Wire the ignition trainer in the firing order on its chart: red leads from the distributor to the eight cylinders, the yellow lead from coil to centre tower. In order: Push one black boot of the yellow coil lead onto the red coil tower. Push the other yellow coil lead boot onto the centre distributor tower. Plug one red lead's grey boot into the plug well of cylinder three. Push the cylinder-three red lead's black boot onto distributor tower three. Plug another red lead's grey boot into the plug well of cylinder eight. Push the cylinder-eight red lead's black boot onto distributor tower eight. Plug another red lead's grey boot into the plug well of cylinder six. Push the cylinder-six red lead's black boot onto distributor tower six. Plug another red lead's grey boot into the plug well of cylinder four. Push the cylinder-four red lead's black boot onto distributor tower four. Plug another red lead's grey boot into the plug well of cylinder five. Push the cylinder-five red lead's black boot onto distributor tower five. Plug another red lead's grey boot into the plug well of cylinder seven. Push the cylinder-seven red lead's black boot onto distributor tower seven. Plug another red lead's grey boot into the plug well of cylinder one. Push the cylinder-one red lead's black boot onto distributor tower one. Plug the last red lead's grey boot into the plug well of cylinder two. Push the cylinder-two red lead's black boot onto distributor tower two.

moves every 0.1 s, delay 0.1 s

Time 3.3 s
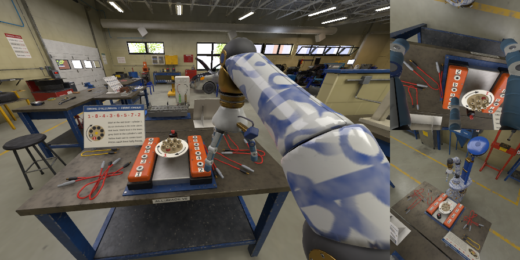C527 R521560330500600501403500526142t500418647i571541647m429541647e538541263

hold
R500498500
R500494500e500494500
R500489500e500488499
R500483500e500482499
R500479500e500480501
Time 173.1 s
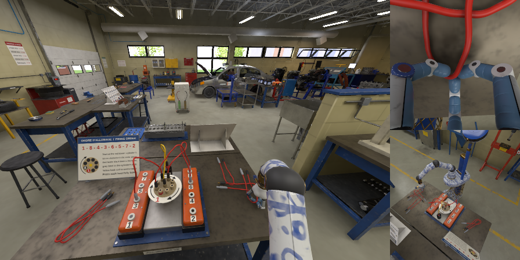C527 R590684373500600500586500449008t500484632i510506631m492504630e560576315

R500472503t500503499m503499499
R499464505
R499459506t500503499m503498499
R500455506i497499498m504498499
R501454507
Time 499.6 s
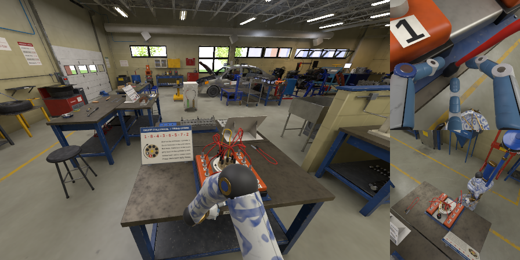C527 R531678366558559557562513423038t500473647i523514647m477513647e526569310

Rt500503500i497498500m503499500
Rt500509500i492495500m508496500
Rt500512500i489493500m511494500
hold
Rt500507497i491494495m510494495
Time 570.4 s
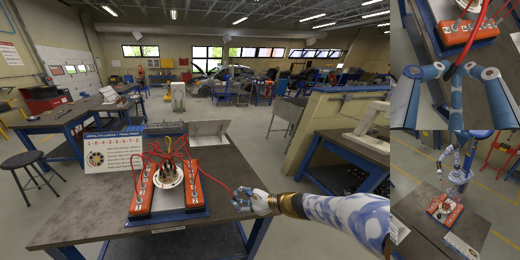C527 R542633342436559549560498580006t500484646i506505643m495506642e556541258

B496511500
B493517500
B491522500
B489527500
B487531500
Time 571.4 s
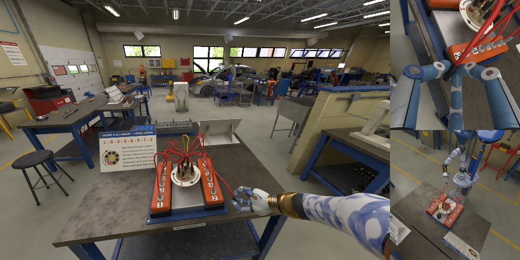C527 R542633342436559549560498580006t500484646i506506643m495506642e556541258

B481546500
B481544500
B482544500
B483541500
B484538499
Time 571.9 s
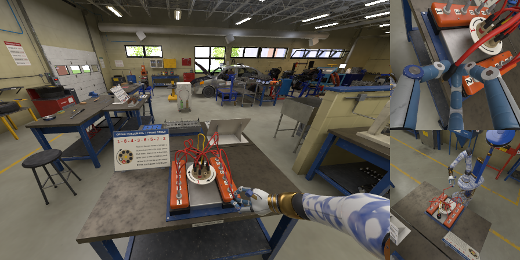C527 R542633342436559549560498580006t500484646i506506643m495506642e556541258

B486535499
B487531500
B489526500
B491521500
B494516500
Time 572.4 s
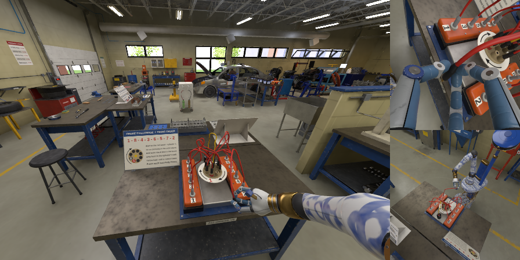C527 R542633342436559549560498580006t500484646i506506643m494506642e556541258

B496510500
hold
hold
hold
hold
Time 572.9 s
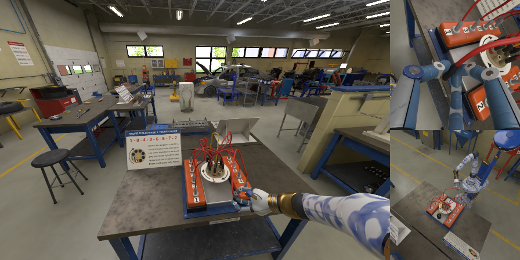C527 R542633342436559549560499580006t500484646i505506643m494506642e556541258

hold
hold
hold
hold
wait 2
R501494518501505499500
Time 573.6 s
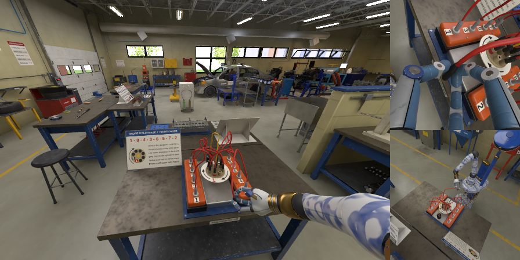C527 R542633342436559549560498580006t500484646i505506643m494506642e556541258

R502488536501510499500
R501486544501513499500t500518490i486489489m513490490
R501487543502513499500t500520488i484487486m515488488
R500490542503512499500t500523487i481486484m518487486
R500495540504510500500t500524486i480485482m519486484
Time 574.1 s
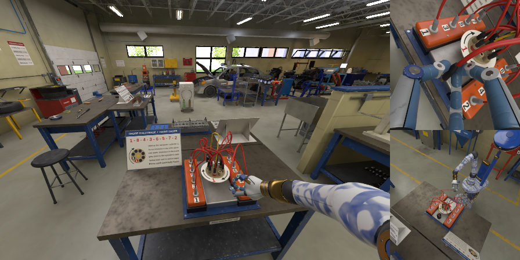C527 R543628359445559559571496570006t500484646i505506642m494506642e558542260

R499501537504508501500t500523486
R498505535504507502500
R497508534505507503500
R497508534505507503500e529516522
R497508534505507503500e528518523
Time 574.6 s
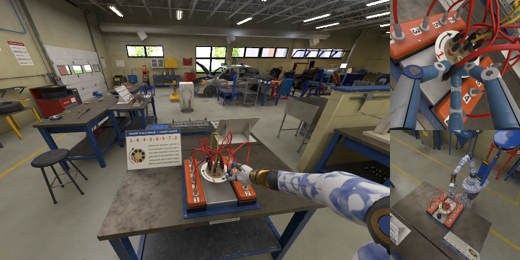C527 R542629378452554570580494559005t500484646i505505642m494506642e568546270

R497508532505506503500e523519523
R496509528505505503500e517519522
R496508523506504503500e511516521
R497508518507503503500
R497508515508503503500
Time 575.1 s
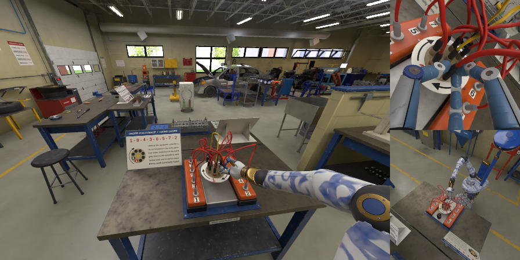C527 R540633395456543579586494551005t500484646i505505642m494506642e580557284

R497508513508503504500
R497509512507502503500
R499510508505501502500
R500510504503501501500t500518490i487488489m513490490
R500506501t500517491i489489491m511491492
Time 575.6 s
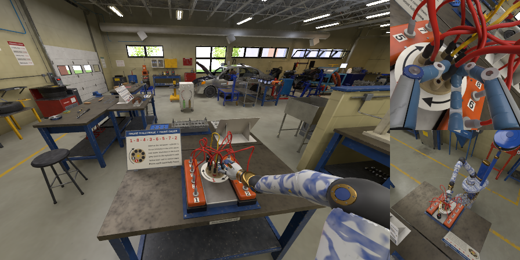C527 R538638401456532584588493548006t500483646i505506642m494506642e580562291

hold
hold
hold
R499502498499500499500
R499504498498500498500
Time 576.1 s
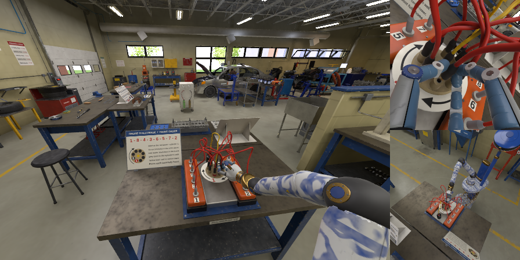C527 R539639401457531585588493547008t500481647i506507642m494507642e579562292

R499505499
R499505501
R500505501t500520490i489487491m510489492
R500505500
Rt500522489i488486490m511488491
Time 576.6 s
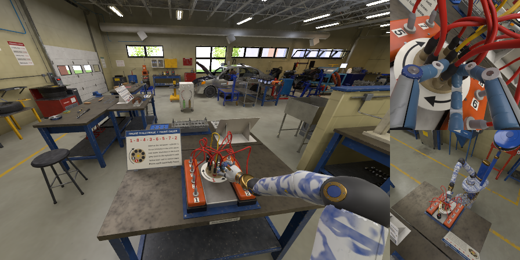C527 R538641401457533584588493547009t500481647i506507643m494507642e579563293

Rt500524487i485484487m514486489
Rt500526485i482483484m516485486
Rt500527484i481482483m517484485
hold
R502504501
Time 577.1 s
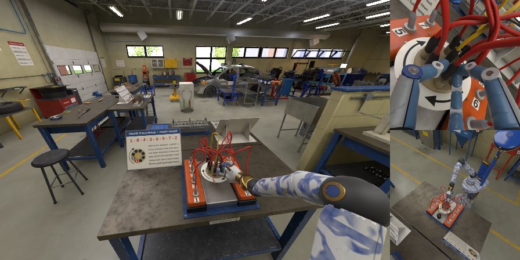C527 R538642401457533584588493547008t500481647i506506643m495507642e579563294

R503508501
R504511501
R504512501
R503513502
R503510502i482482483m516485486
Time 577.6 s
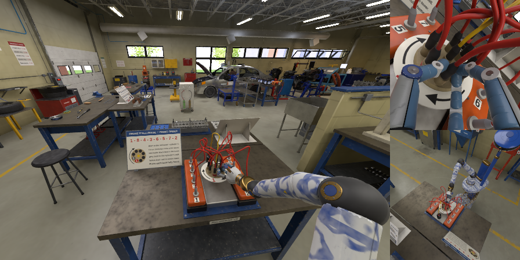C527 R539645402457532584588493548008t500481647i506506643m495506642e580566296

Ri479486483m518486485
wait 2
R502507502t500514493i489492492m510493493e503503501
R502506501t500499500i500499500m500499500
R502504501i501500500m499500500
R501503501t500499500m498501500
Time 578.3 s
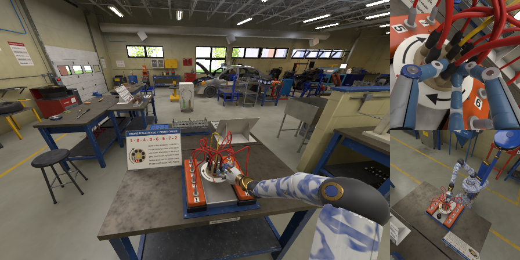C527 R539645401457533584588493547011t500478647i508506643m495506642e581566295

R500499501t500500499i500501499m498501500
R500497500t500499499i501501499m498501500
R500496499t500498499i502501500m498501500
R500496497m498501500
R502495494501500501500
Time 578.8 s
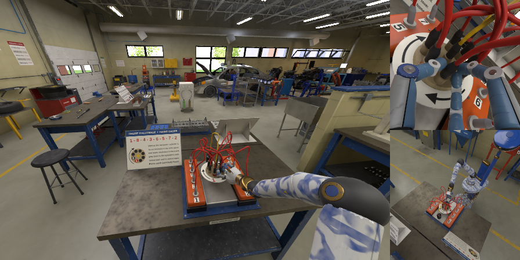C527 R539644401457533584588493547016t500475647i509508643m492508642e580565294

R505493490t500502500i505502502m494502502
R509491483i507503502m492502503
R512489476i508503503m492502504
R514487472t500501500m494502503
R514487470m496501502
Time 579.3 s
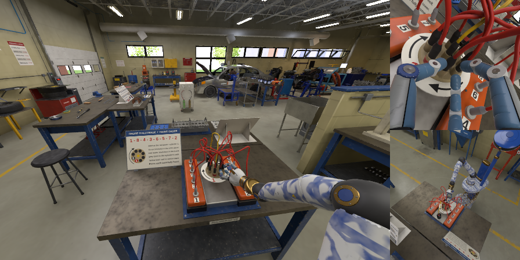C527 R542641394457532585588493547024t500477647i515510645m485510645e581560288

R513485466i502500501e497483469
R512484462e491481466
R511482458501499501500
R510482457
R511482457
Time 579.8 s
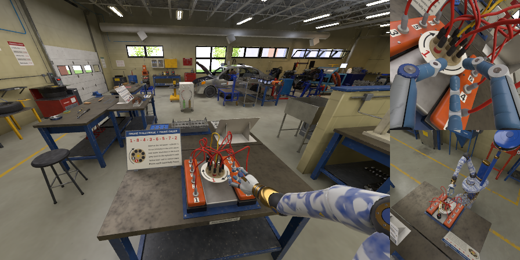C527 R550632373457532585588493547028t500477647i519511647m481511646e573547267

R510483459
R506489474
R502497491
hold
hold
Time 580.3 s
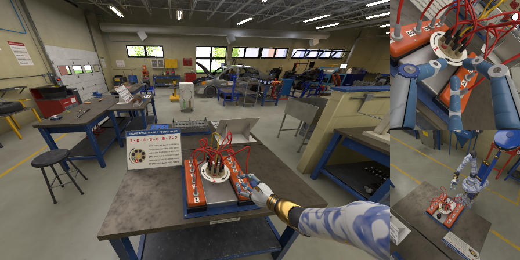C527 R553626359457532585588493547028t500477647i519511647m481511646e563543260

R498492495t500498500i503502500m497502500
R497484491t500492500i507504500m492505500
R496481489t500487500i512507500m488507500
R497482490t500487500i511507500m489507500
R497482490
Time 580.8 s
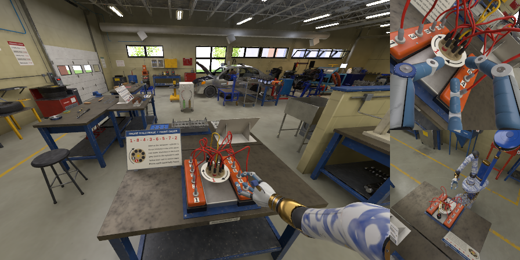C527 R552621356457532584588493547047t500468647i527516647m473516647e550540256

R497482489m496502500
R497482489
R497483491
R498489494
hold
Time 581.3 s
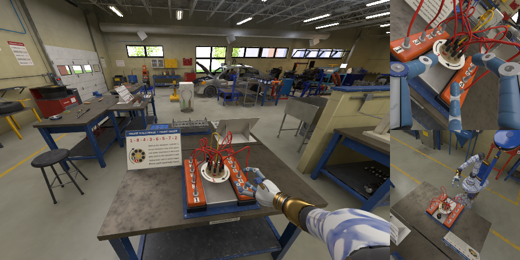C527 R551612350457532584588493547060t500462647i532519647m467519647e535540252

hold
hold
hold
hold
hold
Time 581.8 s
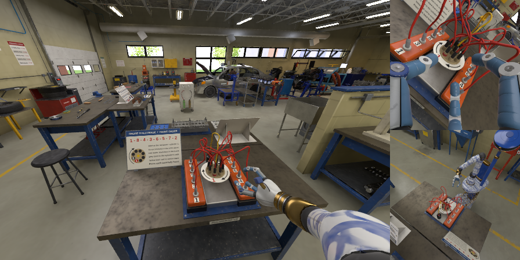C527 R550611350457532584588493547060t500462647i532519647m467519647e535540252

hold
hold
hold
hold
hold
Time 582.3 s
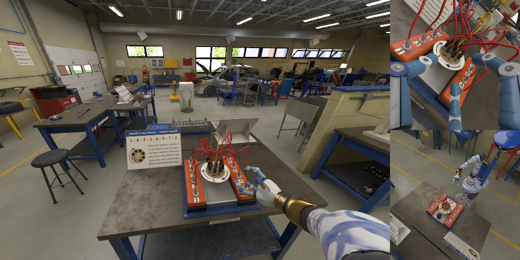C527 R550611350457532584588493547060t500462647i532519647m467519647e535540252

done
